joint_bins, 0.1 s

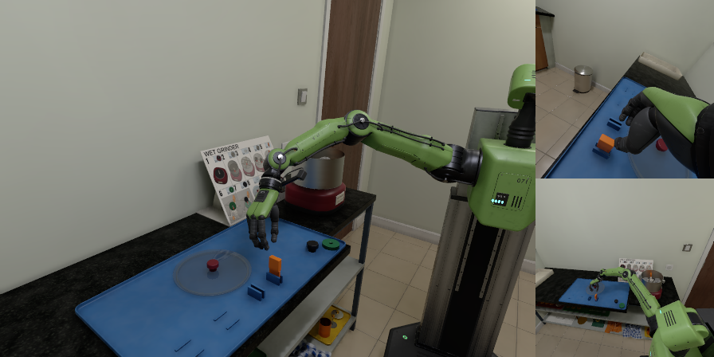R joints -46 124 55 42 137, 566 -566 129, 5 21 -98, 99 -12 3, 31, tips 15 24 124, 24 70 126, 6 70 125, -10 40 66. Torso joints 566. Base. Camera 1245 -220 569, -84 -44 -33, -47 88 3

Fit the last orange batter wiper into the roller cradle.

127 129 128 129 130 82 128 128 128 128 128 128 128 128 128 128 128 128 128 128 128 128
